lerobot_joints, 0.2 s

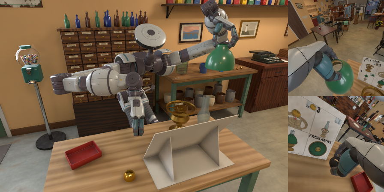R joints 131 76 -88 125 60 -89 79, 667 -396 152, -1 0 -100, 86 -51 -1, 45, tips 21 23 153, 30 89 154, 5 89 155. L joints 155 48 -71 109 83 -104 95, 676 168 533, 20 -32 -93, -86 -51 0, 55, tips 21 -20 153, 30 -94 155, 5 -95 154. Torso joints 287. Camera 1325 -767 676, -78 48 -41, 52 85 -1
{"right_j1.pos": 131.4, "right_j2.pos": 76.2, "right_j3.pos": -87.7, "right_j4.pos": 125.4, "right_j5.pos": 59.7, "right_j6.pos": -88.7, "right_j7.pos": 78.8, "right_grip.pos": 38, "right_thumb_x.pos": 21.5, "right_thumb_y.pos": 23.3, "right_thumb_z.pos": 153.2, "right_index_x.pos": 29.8, "right_index_y.pos": 88.8, "right_index_z.pos": 154.3, "right_middle_x.pos": 5.4, "right_middle_y.pos": 89.3, "right_middle_z.pos": 154.6, "left_j1.pos": 155.2, "left_j2.pos": 48.4, "left_j3.pos": -70.5, "left_j4.pos": 108.6, "left_j5.pos": 83.1, "left_j6.pos": -104.2, "left_j7.pos": 95.0, "left_grip.pos": 46, "left_thumb_x.pos": 21.2, "left_thumb_y.pos": -19.6, "left_thumb_z.pos": 153.3, "left_index_x.pos": 29.8, "left_index_y.pos": -94.3, "left_index_z.pos": 154.6, "left_middle_x.pos": 5.5, "left_middle_y.pos": -95.4, "left_middle_z.pos": 154.2, "t1.pos": 286.5}

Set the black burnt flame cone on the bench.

{"right_j1.pos": 127.5, "right_j2.pos": 79.5, "right_j3.pos": -88.7, "right_j4.pos": 123.6, "right_j5.pos": 55.8, "right_j6.pos": -84.1, "right_j7.pos": 78.5, "right_grip.pos": 26, "right_thumb_x.pos": 22.4, "right_thumb_y.pos": 37.9, "right_thumb_z.pos": 151.1, "right_index_x.pos": 29.6, "right_index_y.pos": 80.4, "right_index_z.pos": 152.5, "right_middle_x.pos": 5.6, "right_middle_y.pos": 83.8, "right_middle_z.pos": 153.3, "left_j1.pos": 155.3, "left_j2.pos": 48.3, "left_j3.pos": -70.5, "left_j4.pos": 108.6, "left_j5.pos": 83.2, "left_j6.pos": -104.3, "left_j7.pos": 95.0, "left_grip.pos": 34, "left_thumb_x.pos": 24.3, "left_thumb_y.pos": -44.7, "left_thumb_z.pos": 149.1, "left_index_x.pos": 29.2, "left_index_y.pos": -77.7, "left_index_z.pos": 151.5, "left_middle_x.pos": 5.6, "left_middle_y.pos": -86.3, "left_middle_z.pos": 151.6, "t1.pos": 286.6}
